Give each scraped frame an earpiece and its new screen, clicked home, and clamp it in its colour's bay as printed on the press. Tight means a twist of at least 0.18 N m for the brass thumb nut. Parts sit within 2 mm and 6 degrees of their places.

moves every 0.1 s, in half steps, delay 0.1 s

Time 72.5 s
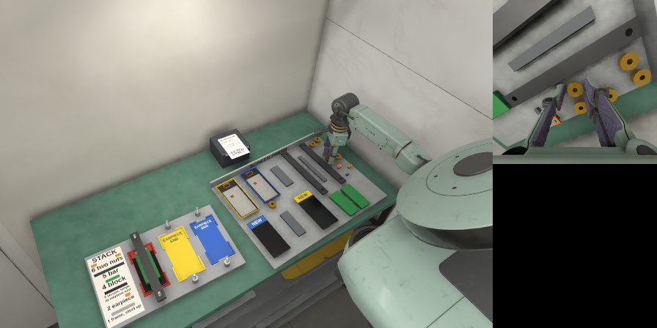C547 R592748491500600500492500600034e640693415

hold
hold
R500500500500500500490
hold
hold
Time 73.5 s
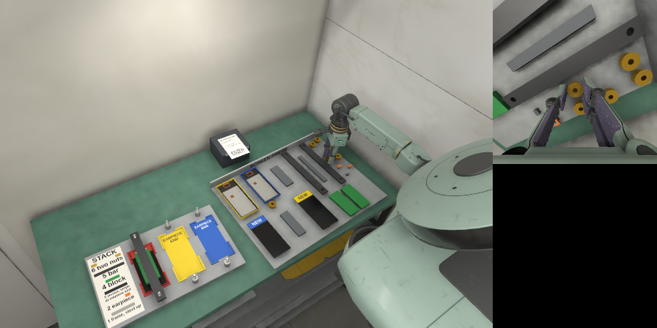C547 R592748491500600500491500600026e640694415

R493424494500494500500
R485418484500488500500
R466420468500478500500
R452434450500468500500
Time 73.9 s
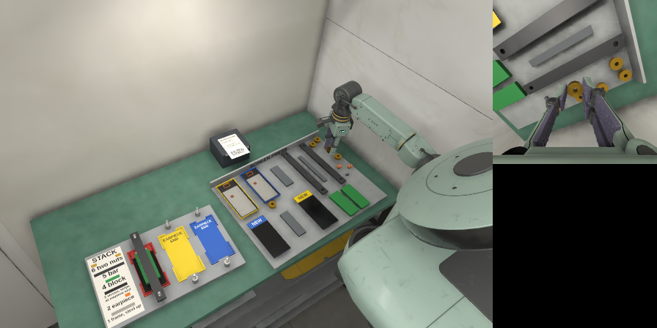C547 R589733489500600500485500599026e640687415

R436456436500456500500e501460488
R428476428500450500500e500466490
R421488423498448500500e497480497
R423494423498448500500
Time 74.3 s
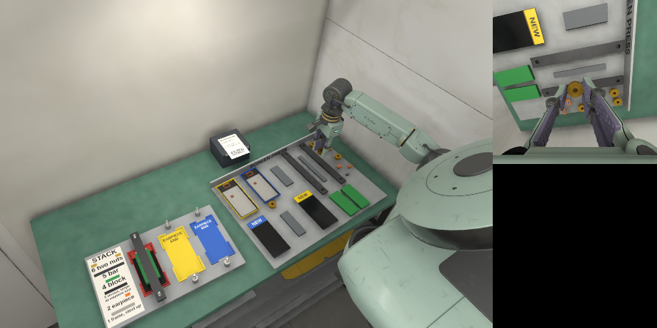C547 R575724475500600501455499589026e640679413

R423496421498446502500
R423494423498446502500
R419496422498446502500
R418496420500444500500
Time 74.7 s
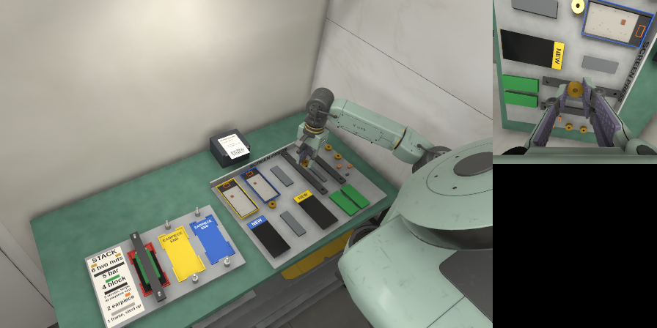C547 R559723459500600500424500565026e637678415

R422496421500446500500
R423494423498448502500
R422496421498446502500
R423498423500446500500
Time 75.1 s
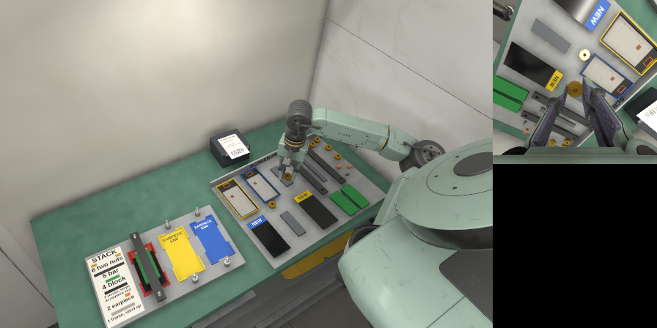C547 R542722442500600500405500531026e630678420

R423498423500446500500
R421498423498446502500
R423498423498448502500
R423500423500448500500
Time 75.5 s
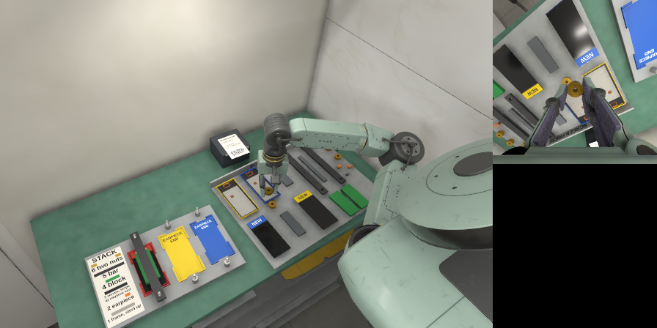C547 R526722426500600500400500491026e617677427

R421500423500446500500
R421502423500446500500
R423502421498448502500
R422502421498446502500
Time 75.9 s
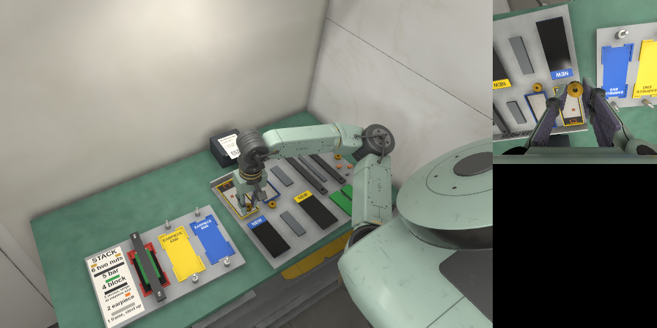C547 R509722410501600501411501454026e598677433

R423502423500446502500
R421504423500446502500
R423504423500448500500
R421504423500448500500
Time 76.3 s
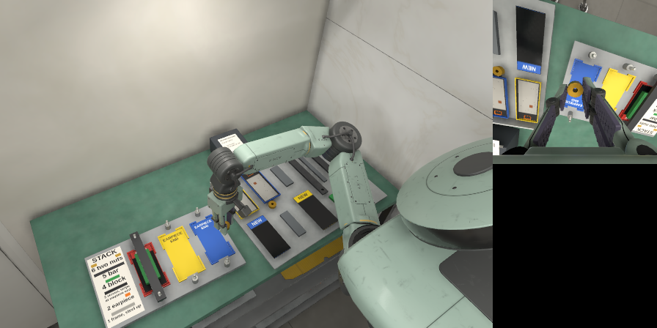C547 R493723393500600500436500423026e575677435

R422504421500446502500
R423506421500446502500
R421506423500446502500
R421504423500446502500
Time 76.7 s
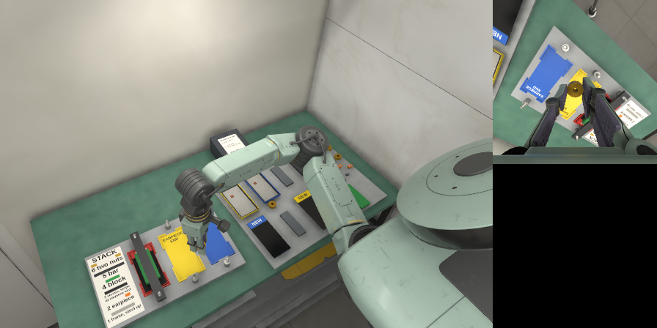C547 R477724377500600501470501404026e551678430

R423506423500446502500
R423506423500448502500
R425506426500450502500
R430506431500452502500
